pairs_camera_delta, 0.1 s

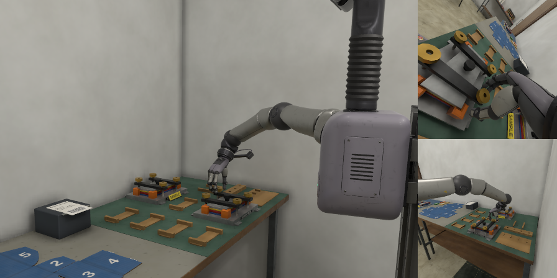R 36 184 1402, -2 99 15, -65 10 -76, 45, tips 13 5 105, 20 63 106, 5 63 105, -8 34 55. Base. Camera 1307, 2 -99 -15

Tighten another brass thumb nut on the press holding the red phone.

position x=+0 y=-1 z=+0 rotation rx=+0.0 ry=+0.9 rz=+0.2 grip=-10 thumb thumb_x=+0 thumb_y=+10 thumb_z=+0 index index_x=+0 index_y=+0 index_z=+0 middle middle_x=+0 middle_y=+0 middle_z=+0 ring ring_x=+0 ring_y=+0 ring_z=+1 | base forward=+0 left=+0 turn_left=+0.1
